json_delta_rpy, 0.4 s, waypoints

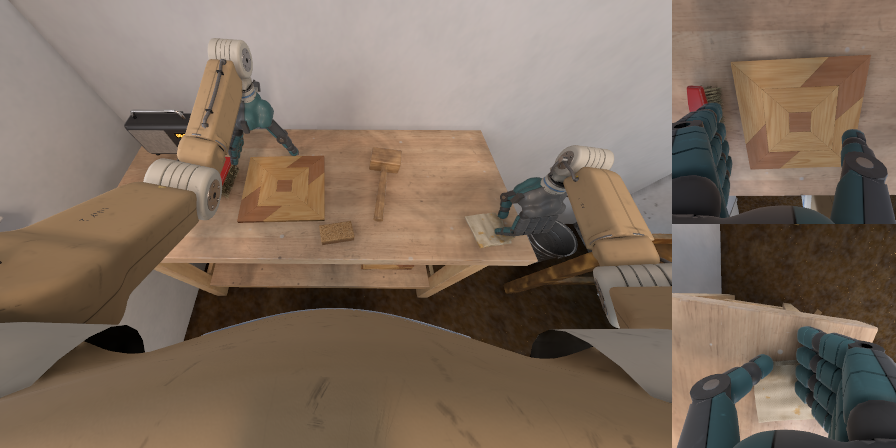R 461 -582 908, -4 -1 -100, -99 -14 4, 31, tips 0 -29 178, 43 28 183, 14 28 183, -14 28 183, -43 28 183. L 653 241 1037, 0 0 -100, 0 -100 0, 156, tips 0 97 180, 43 -93 183, 14 -93 183, -14 -93 183, -43 -93 183. Camera 85 -3 1571, 48 1 -88, 1 -100 0

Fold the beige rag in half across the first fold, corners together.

{"right": {"position": {"x": -1.4, "y": 0.0, "z": -1.4}, "rotation": {"roll": -0.1, "pitch": -0.1, "yaw": 0.0}, "grip": 0.23, "thumb": {"thumb_x": 0.0, "thumb_y": -4.6, "thumb_z": 1.8}, "index": {"index_x": 0.0, "index_y": 2.8, "index_z": 0.9}, "middle": {"middle_x": 0.0, "middle_y": 2.8, "middle_z": 0.9}, "ring": {"ring_x": 0.0, "ring_y": 2.8, "ring_z": 0.9}, "little": {"little_x": 0.0, "little_y": 2.8, "little_z": 0.9}}, "left": {"position": {"x": 0.1, "y": 0.1, "z": 0.0}, "rotation": {"roll": 0.0, "pitch": 0.1, "yaw": 0.0}}}
